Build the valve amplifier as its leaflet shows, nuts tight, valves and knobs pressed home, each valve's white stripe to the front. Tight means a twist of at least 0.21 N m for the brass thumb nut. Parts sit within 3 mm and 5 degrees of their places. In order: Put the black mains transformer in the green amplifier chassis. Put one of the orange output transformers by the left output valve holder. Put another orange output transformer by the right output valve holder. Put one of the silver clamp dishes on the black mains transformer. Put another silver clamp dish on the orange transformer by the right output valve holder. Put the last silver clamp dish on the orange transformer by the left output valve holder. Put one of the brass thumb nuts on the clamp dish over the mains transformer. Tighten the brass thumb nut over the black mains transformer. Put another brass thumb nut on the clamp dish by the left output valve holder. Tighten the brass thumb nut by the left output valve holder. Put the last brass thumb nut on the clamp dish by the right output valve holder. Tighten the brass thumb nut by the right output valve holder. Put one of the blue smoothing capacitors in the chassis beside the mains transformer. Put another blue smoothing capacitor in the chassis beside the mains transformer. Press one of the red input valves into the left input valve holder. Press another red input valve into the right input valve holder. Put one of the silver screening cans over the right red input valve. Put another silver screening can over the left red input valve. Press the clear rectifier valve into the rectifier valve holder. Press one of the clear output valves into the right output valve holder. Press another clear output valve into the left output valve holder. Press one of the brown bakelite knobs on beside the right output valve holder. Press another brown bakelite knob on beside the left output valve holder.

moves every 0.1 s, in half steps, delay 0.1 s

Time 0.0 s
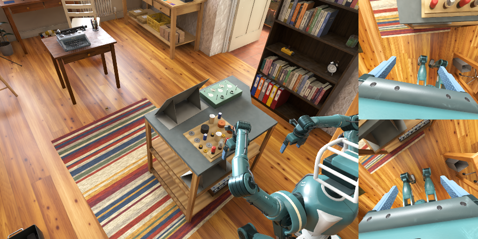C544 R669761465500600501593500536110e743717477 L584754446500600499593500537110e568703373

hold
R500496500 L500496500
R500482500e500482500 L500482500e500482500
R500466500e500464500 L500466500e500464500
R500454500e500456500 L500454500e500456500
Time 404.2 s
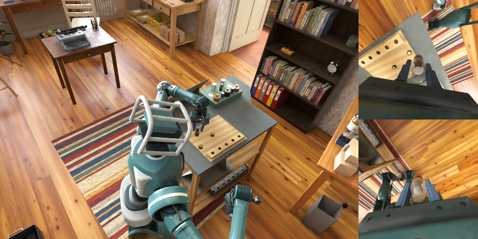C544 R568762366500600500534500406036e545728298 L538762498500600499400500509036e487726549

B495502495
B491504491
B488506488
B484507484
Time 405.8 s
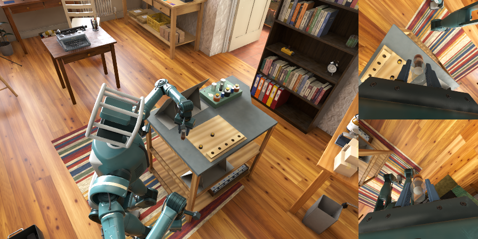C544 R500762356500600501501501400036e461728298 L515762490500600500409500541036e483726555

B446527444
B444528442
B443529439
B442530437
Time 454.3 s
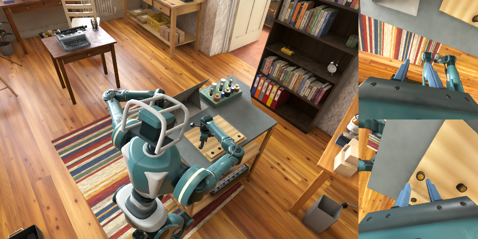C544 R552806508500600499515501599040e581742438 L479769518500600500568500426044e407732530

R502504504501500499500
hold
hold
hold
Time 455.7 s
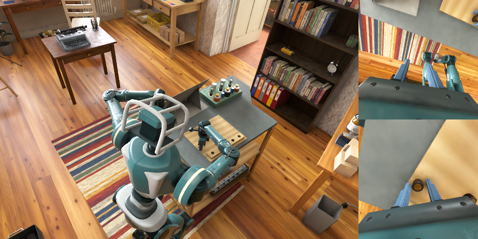C544 R551817509501600500515500599040e577748440 L479769518500600500568500426044e407732530

hold
hold
hold
hold
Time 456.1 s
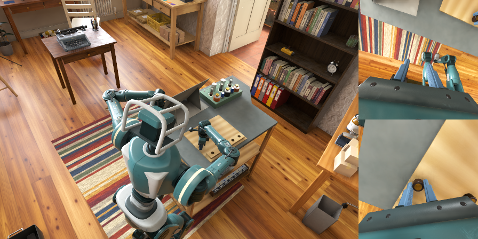C544 R552817509502600500515500599027e577748440 L479769518500600500568500426044e407732530

hold
R499468499501500501500
R499440499500500503500
R500438500
R499454499
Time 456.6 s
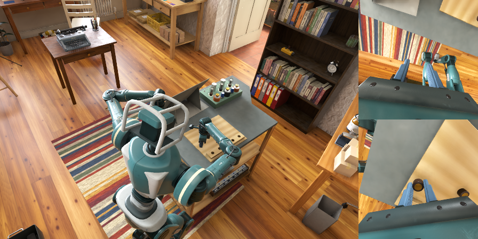C544 R551809509500600500515500599027e578745440 L479768518500600500568500426044e407732530

R500474500
R500492500
hold
R500500500501500501500
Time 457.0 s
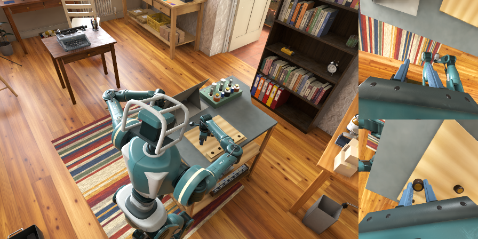C544 R551805509500600500515500599027e579742440 L479769518500600500568500426044e407732530

hold
hold
B500500499
B500499491
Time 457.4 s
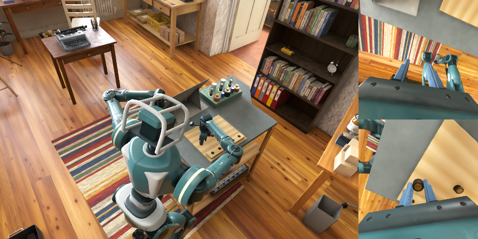C544 R551805509500600501515499599027e579742439 L479769518500600500568500426044e407732531

B500497477
B500494461
B499491447
B499490438
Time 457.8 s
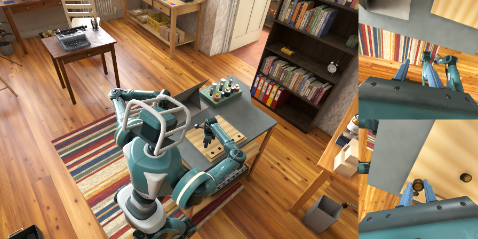C544 R563805499500600501526500597027e583742426 L492769515500600500559500420044e422732535

B499489432
B499489431
B499490435
B499491443
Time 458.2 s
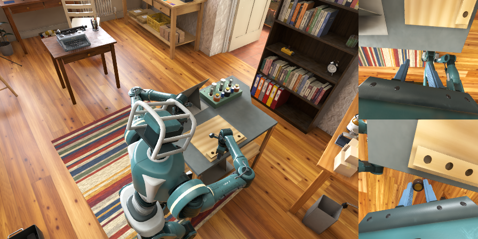C544 R580805478500600501543499590027e586742406 L513769507499600500544500410044e444732539

B500493454
B500495468
B500498484
R499500501
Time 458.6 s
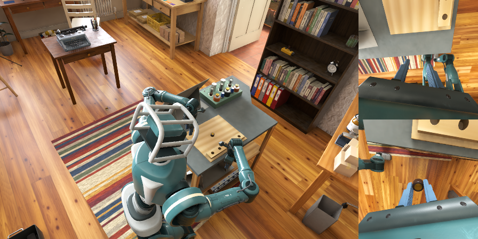C544 R589805462500600501554499584027e587742388 L526769500499600500532500405044e465732540

hold
hold
hold
L524514506500496500496
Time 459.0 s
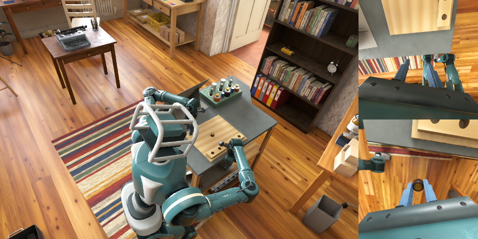C544 R589805463500600501554499584027e586742388 L526769500500600500532500405044e466732540

L550532513500490500500
L567544518500486500500
L576550523500484500500
L578552530501484499500
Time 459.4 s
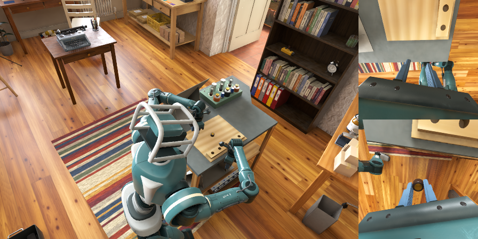C544 R589805463500600501554499584027e586742388 L540777503499600499541500409040e476735540

L575556536501484499500
L572556543501484499500
L567556548501482499500
L561556555501482499500
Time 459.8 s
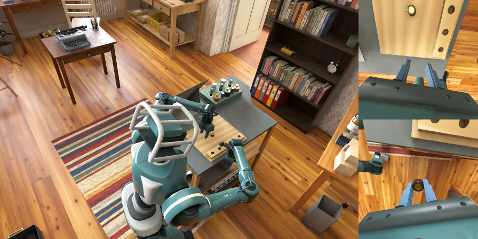C544 R589805463500600501554499584027e586742388 L554788511499600500551500414040e484739538

L557554562501484499500
L552554568501484499500
L546552571501484499500
L538550572501484499500
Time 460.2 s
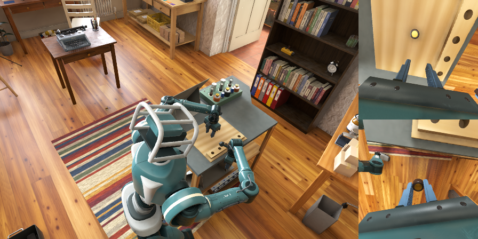C544 R589805463500600501554499584027e586742388 L568801526499600500563500422040e493745535

L532544566501486499500
L521532551501490499500
L513520533501494499500
L508510518501496499500
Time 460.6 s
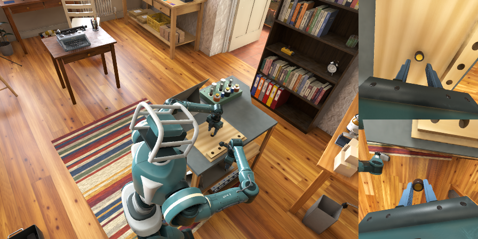C544 R589805463500600501554499584027e586742388 L573808536500600500569500427040e498747533

hold
L500500500500500500500
L500498500
hold
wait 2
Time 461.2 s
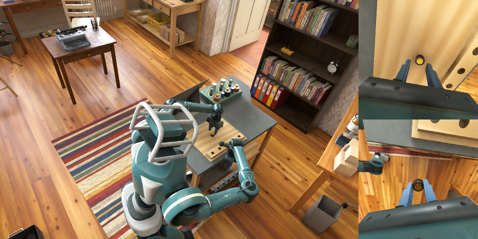C544 R589805463500600501554499584027e586742388 L574809538500600500569500428040e499747532

L504518498499500499500
L507536498497500497500
L507538498
L503528500
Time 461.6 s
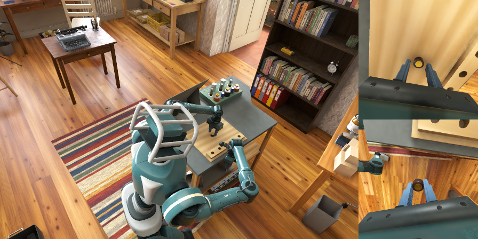C544 R589805463500600501554499584027e586742388 L575813537501600499569498428040e500749531

L500514500
hold
L500500500
L500500500500500500478
hold
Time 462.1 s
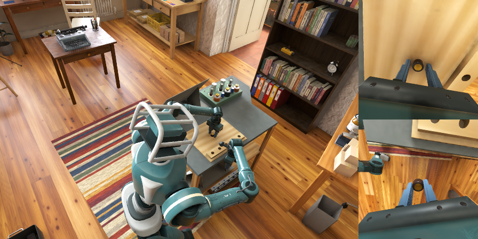C544 R589805463500600501554499584027e586742388 L575816537501600499569498428040e500750531

hold
hold
hold
hold
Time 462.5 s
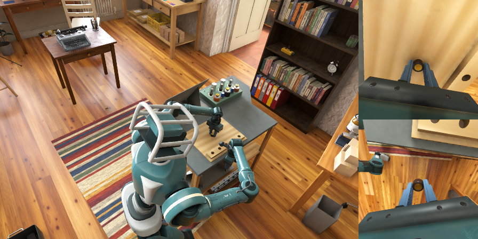C544 R589805463500600501554499584027e586742388 L575816537501600499569498428027e500750531

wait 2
R500478500 L498468496
R500452500 L494438486
R499430499 L481428461
R499422499 L467436432500500500500e463468520
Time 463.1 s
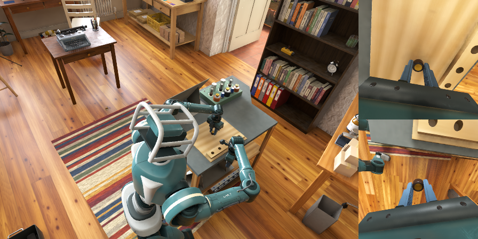C544 R589798463500600501554499584027e587740387 L574808535501600499569498428027e499748532

R499426499 L461440418e465474517
R500434500497500500500 L455444416e469482513
R500452500 L448446420
R499468501 L440444429
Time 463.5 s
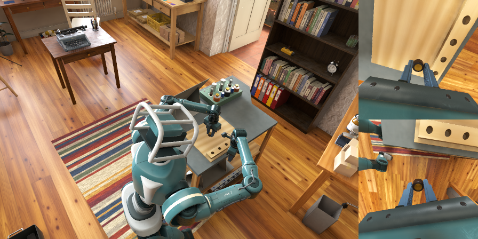C544 R589783462500600500554500584027e587732387 L564795518502600500569499428027e491742536

R499486499 L429442441
R500494500 L421442450
L414442458
L412444463500498503500
